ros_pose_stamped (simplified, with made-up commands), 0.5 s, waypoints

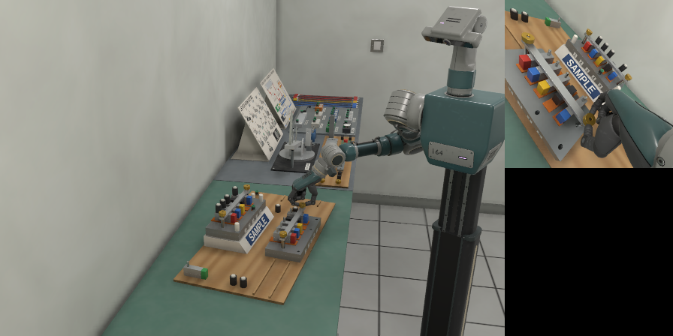R 148 -480 82, 2 1 -100, 69 -73 1, 8, tips 15 32 106, 17 66 108, 6 43 68, -10 40 60, -21 39 55. Base. Camera 1581 572 959, -69 -62 -38, -67 74 -1
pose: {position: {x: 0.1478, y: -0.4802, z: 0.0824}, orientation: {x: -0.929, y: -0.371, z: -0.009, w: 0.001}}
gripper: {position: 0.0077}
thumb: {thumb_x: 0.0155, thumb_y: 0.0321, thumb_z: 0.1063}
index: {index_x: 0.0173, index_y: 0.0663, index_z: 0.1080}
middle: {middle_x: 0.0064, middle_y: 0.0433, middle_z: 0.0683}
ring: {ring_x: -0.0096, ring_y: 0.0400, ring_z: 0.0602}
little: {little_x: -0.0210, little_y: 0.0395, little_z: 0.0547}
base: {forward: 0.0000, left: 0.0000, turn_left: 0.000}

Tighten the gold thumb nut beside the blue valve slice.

pose: {position: {x: 0.1476, y: -0.4800, z: 0.0822}, orientation: {x: -0.964, y: -0.264, z: -0.010, w: 0.003}}
gripper: {position: 0.0000}
thumb: {thumb_x: 0.0212, thumb_y: 0.0550, thumb_z: 0.0923}
index: {index_x: 0.0223, index_y: 0.0433, index_z: 0.0945}
middle: {middle_x: 0.0064, middle_y: 0.0434, middle_z: 0.0634}
ring: {ring_x: -0.0097, ring_y: 0.0406, ring_z: 0.0576}
little: {little_x: -0.0213, little_y: 0.0407, little_z: 0.0514}
